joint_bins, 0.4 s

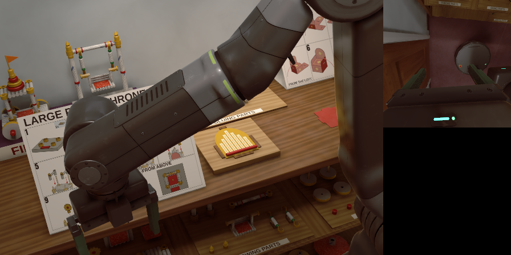R joints -67 26 91 0 63 67, 295 383 1055, 0 0 -100, 0 -100 0, 110. Torso joints 501. Base. Camera -235 502 1628, 74 -37 -56, -50 -86 -8

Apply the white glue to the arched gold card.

128 128 128 128 128 128 255 128 135 126 128
